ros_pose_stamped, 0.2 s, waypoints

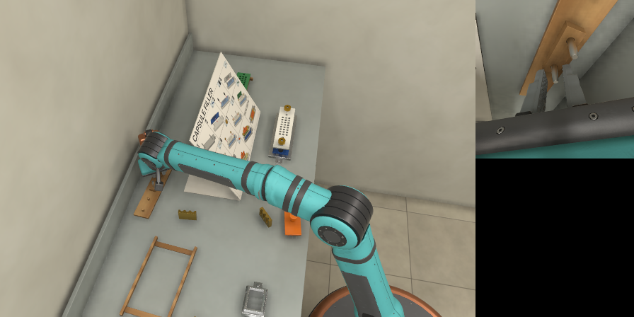R 754 -517 43, 12 -36 -93, 95 31 0, 22. Base. Camera 550 378 1185, -4 -64 -77, -100 6 1
pose: {position: {x: 0.7542, y: -0.5171, z: 0.0428}, orientation: {x: 0.575, y: 0.796, z: -0.111, w: 0.155}}
gripper: {position: 0.0225}
base: {forward: 0.0000, left: 0.0000, turn_left: 0.000}

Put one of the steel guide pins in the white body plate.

pose: {position: {x: 0.7548, y: -0.5171, z: 0.0430}, orientation: {x: 0.575, y: 0.796, z: -0.111, w: 0.155}}
gripper: {position: 0.0004}
base: {forward: 0.0000, left: 0.0002, turn_left: 0.000}
